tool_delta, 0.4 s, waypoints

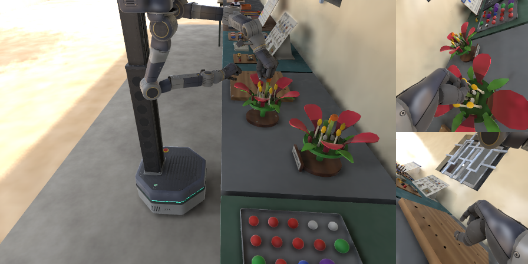R 218 584 1374, 62 64 44, 51 -77 40, 15, tips 15 26 125, 15 68 125, 7 43 74, -10 40 66, -22 39 59. L 294 483 1060, 1 100 -1, -60 2 80, 0, tips 35 -65 102, 21 -42 63, 5 -40 64, -10 -37 59, -22 -38 54. Base. Camera 1519, -1 58 81, 100 2 0

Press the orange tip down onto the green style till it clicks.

R500500500500500500501t500500500i500500500m500501499r500500500l500500499 L501501463498501500500t500500500i500500500m500500500r500500500l500500500 B500500500
